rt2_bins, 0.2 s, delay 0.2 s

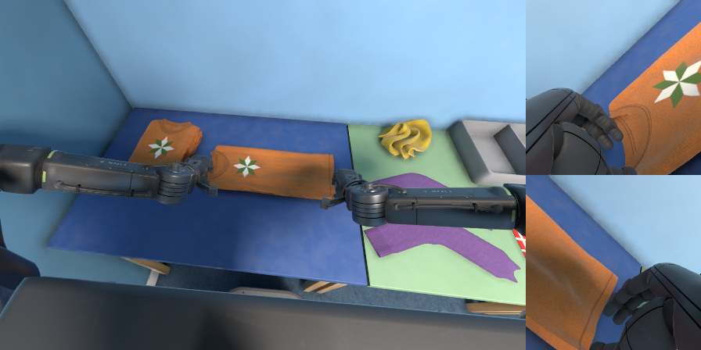R 445 -183 856, 15 0 -99, 99 -3 15, 26, tips 13 20 104, 18 59 105, 4 58 105, -10 59 102, -23 61 91. L 460 198 856, 16 -1 -99, -99 3 -16, 26, tips 13 -20 105, 17 -59 105, 3 -58 105, -10 -59 103, -23 -60 92. Base. Head 4 57. Camera 123 6 1410, 54 4 -84, 8 -100 0

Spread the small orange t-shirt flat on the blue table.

0 128 128 128 128 128 128 170 128 128 128 128 128 128 128 128 128 128 128 128 128 128 128 128 128 129 128 128 128 173 128 128 128 128 128 128 128 128 128 128 128 128 128 128 128 128 128 128 128 128
